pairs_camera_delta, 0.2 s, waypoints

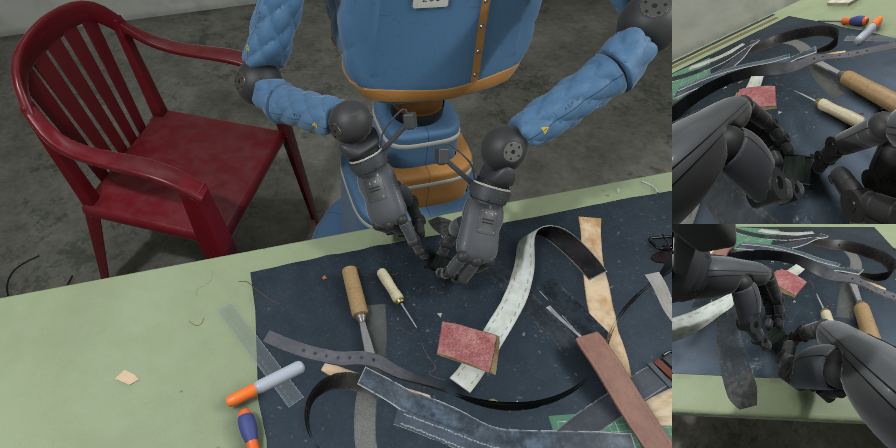R 141 1 1047, 55 41 73, -3 88 -47, 0, tips 35 77 94, 29 109 121, 6 40 65, -13 38 59. L 184 75 996, -32 59 74, 0 -78 62, 25, tips 14 -10 123, 24 -54 121, 6 -49 117, -14 -42 56. Camera 813, -2 -66 -75

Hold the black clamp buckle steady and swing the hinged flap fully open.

R: position x=-1 y=+3 z=+2 rotation rx=+0.0 ry=-1.3 rz=-1.5 thumb thumb_x=+0 thumb_y=+0 thumb_z=+0 index index_x=+0 index_y=+0 index_z=+0 middle middle_x=+0 middle_y=-1 middle_z=+0 ring ring_x=+0 ring_y=+0 ring_z=+0 | L: position x=-3 y=+4 z=+13 rotation rx=-0.4 ry=-0.2 rz=+0.0 grip=-15 thumb thumb_x=+3 thumb_y=-9 thumb_z=+0 index index_x=-1 index_y=+17 index_z=-9 middle middle_x=+0 middle_y=-8 middle_z=+5 ring ring_x=+0 ring_y=+0 ring_z=+1
